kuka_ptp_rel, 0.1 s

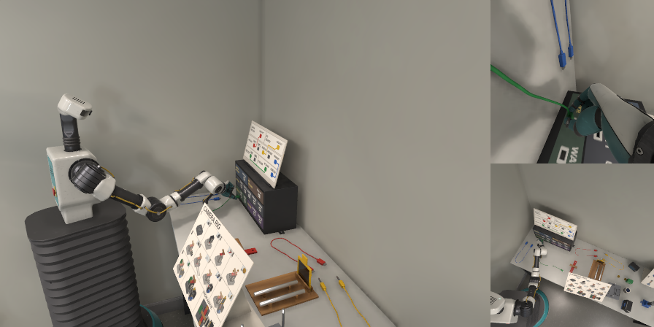R joints 46 -3 68 25 -57 -91, 741 -153 48, 72 -21 -66, 31 95 3, 2, tips 15 35 124, 16 60 125, 7 45 63, -10 43 56, -22 42 51. Torso joints 317. Base. Camera -176 -1496 824, 56 76 -33, 80 -60 -2

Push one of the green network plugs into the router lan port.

PTP_REL {A1 0.71, A2 0.34, A3 -1.11, A4 0.92, A5 -0.03, A6 -0.77}
GRIP(0.0)
SET_thumb({thumb_x -0.7, thumb_y 3.0, thumb_z -2.0})
SET_index({index_x 0.0, index_y -3.0, index_z -2.0})
